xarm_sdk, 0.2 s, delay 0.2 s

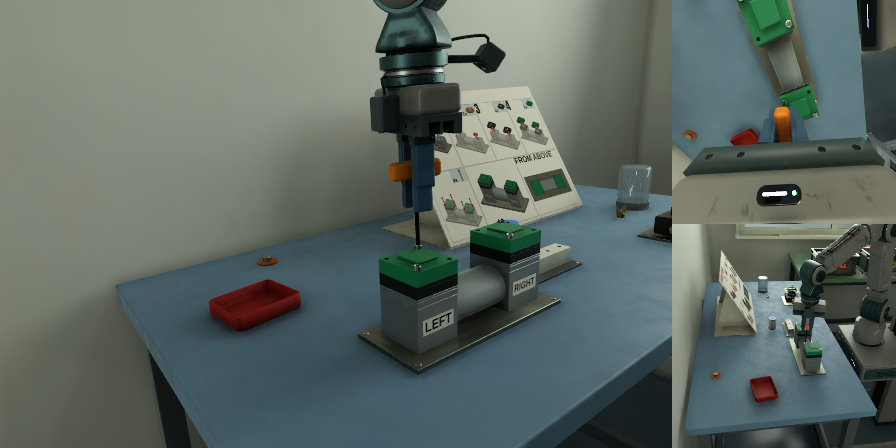R 428 212 158, 0 -1 -100, -96 26 0, 15. Base. Camera 44 563 275, 82 -51 -26, -55 -83 -6
arm.set_servo_cartesian([428.4, 212.0, 157.6, -179.9, -0.6, -105.2])
arm.set_gripper_position(116)
base.move(0.0, 0.0, 0.0)

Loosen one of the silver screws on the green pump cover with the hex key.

arm.set_servo_cartesian([429.1, 212.1, 156.7, -180.3, -0.6, -87.7])
arm.set_gripper_position(0)
